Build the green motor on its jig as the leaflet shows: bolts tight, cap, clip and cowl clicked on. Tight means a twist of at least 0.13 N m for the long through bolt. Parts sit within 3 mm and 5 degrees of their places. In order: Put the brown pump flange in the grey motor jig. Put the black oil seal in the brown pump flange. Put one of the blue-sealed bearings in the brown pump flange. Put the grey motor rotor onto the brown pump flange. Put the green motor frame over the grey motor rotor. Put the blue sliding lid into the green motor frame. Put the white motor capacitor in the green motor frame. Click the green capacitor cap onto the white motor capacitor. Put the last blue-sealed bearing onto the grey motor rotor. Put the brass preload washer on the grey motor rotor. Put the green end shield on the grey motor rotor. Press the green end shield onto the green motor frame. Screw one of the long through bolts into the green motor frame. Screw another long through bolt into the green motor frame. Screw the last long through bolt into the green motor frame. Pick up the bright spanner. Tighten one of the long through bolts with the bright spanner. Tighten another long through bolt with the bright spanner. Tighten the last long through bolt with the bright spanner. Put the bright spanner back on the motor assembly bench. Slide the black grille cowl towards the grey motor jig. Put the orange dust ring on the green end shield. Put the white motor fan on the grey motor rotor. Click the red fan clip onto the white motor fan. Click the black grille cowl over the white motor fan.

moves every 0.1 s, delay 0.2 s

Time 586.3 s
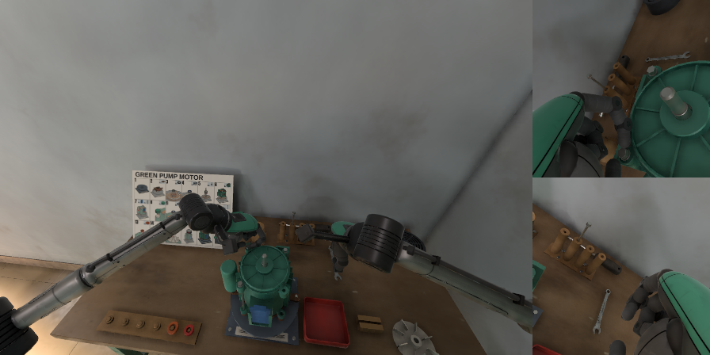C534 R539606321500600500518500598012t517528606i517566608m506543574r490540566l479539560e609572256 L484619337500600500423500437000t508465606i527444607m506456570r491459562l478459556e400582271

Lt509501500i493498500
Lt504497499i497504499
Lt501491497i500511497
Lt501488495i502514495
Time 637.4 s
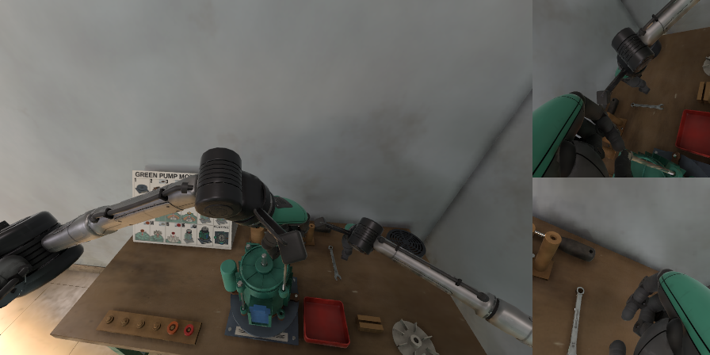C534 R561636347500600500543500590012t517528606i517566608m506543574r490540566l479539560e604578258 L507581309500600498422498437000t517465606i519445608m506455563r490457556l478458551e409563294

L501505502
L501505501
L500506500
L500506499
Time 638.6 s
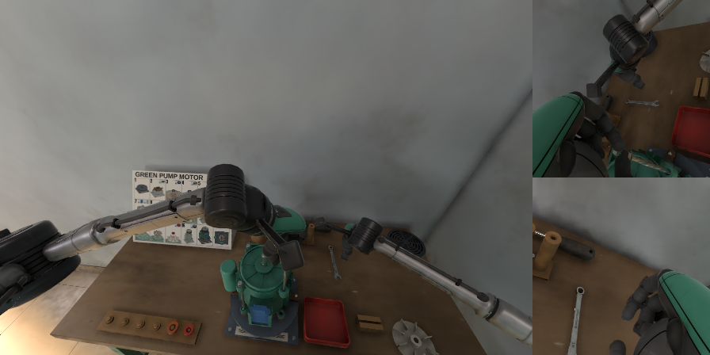C534 R561636347500600500543500590012t517528606i517566608m506543574r490540566l479539560e604578258 L508588310500600496422497437000t517465606i519445608m506455563r490457556l478458551e408565292

hold
L500515500
L500531501
L500542500
L500541500
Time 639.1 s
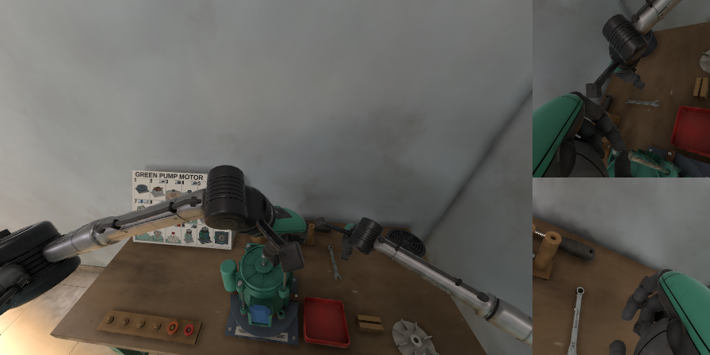C534 R561636347500600500543500590012t517528606i517566608m506543574r490540566l479539560e604578258 L508592310499600496422497437000t517465606i519445608m506455563r490457556l478458551e407568291

L500537500
L500529500
L500516500
L500506500
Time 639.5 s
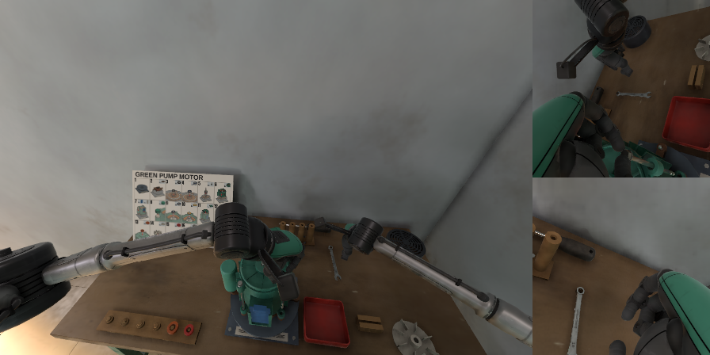C534 R561636347500600500543500590012t517528606i517566608m506543574r490540566l479539560e604578258 L508607310499600496422497437000t517465606i519445608m506455563r490457556l478458551e406573286

L500500500500500499500
hold
hold
L500500501498500500500
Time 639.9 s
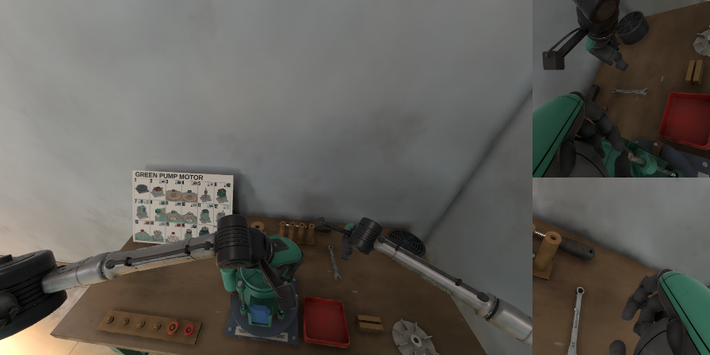C534 R561636347500600500543500590012t517528606i517566608m506543574r490540566l479539560e604578258 L508610310500600496422497437000t517465606i519445608m506455563r490457556l478458551e405574285

L500500502497500501500
hold
L501499500499500500500
hold
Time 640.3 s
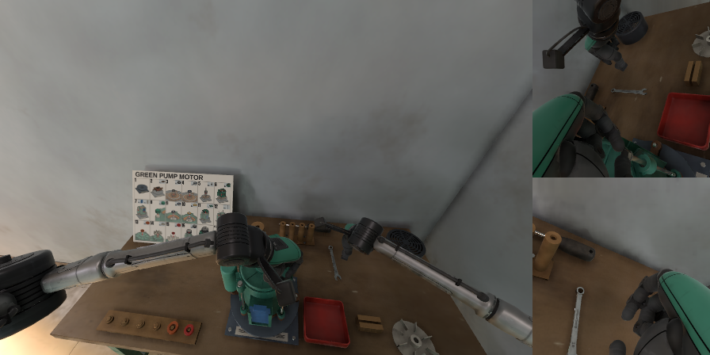C534 R561636347500600500543500590012t517528606i517566608m506543574r490540566l479539560e604578258 L508610310499600493422495437000t517465606i519445608m506455563r490457556l478458551e406573286

hold
hold
L500499499502500500500
L499499498504500499500
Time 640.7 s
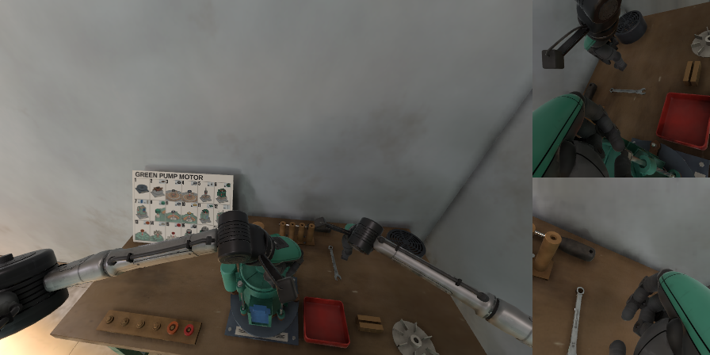C534 R561636347500600500543500590012t517528606i517566608m506543574r490540566l479539560e604578258 L508610310500600493422495437000t517465606i519445608m506455563r490457556l478458551e406573286

L499500497504500499500
L499500498504500499500e497498499
Le498497500
L500499500
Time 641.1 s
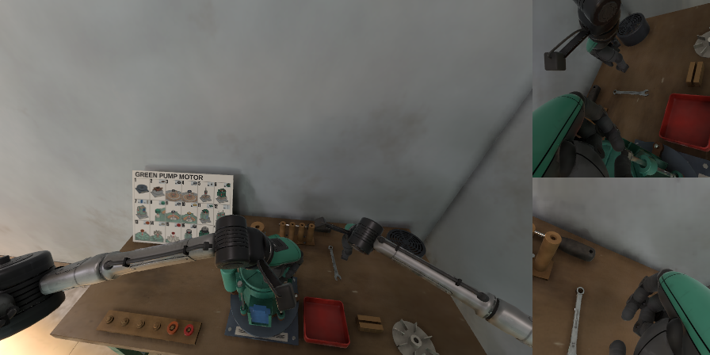C534 R561636347500600500543500590012t517528606i517566608m506543574r490540566l479539560e604578258 L508610309501600497422499437000t517465606i519445608m506455563r490457556l478458551e405573285

hold
hold
hold
hold
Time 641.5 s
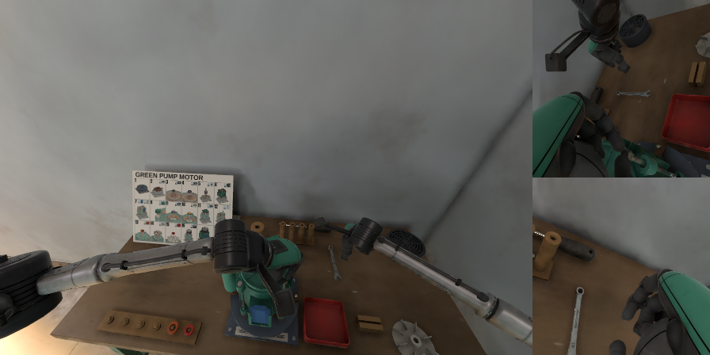C534 R561636347500600500543500590012t517528606i517566608m506543574r490540566l479539560e604578258 L508610309501600499422500437000t517465606i519445608m506455563r490457556l478458551e404573285

hold
L500501500
L500503500
L500505500
L499506500
L499506499
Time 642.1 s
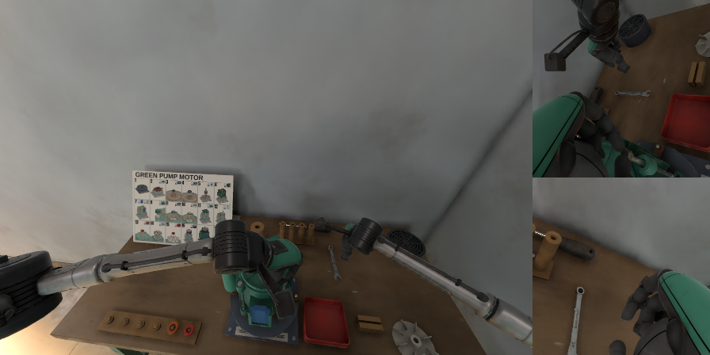C534 R561636347500600500543500590012t517528606i517566608m506543574r490540566l479539560e604578258 L508611309501600499422500437000t517465606i519445608m506455563r490457556l478458551e404573285

L499506499
L500506500
L500506501
L500505500
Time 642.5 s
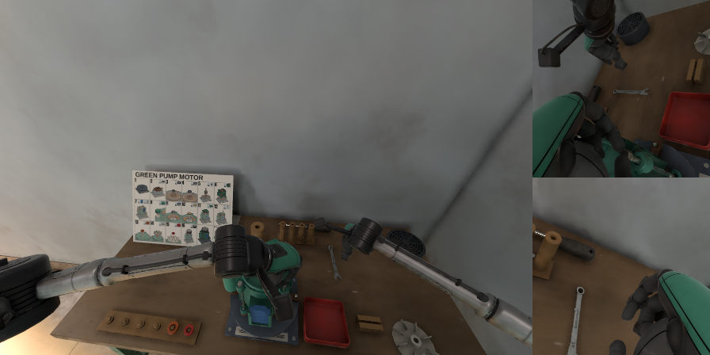C534 R561636347500600500543500590012t517528606i517566608m506543574r490540566l479539560e604578258 L507613309501600499422500437000t517465606i519445608m506455563r490457556l478458551e404574284

L500505500500500499500
L500506500
L500506500
L500506499
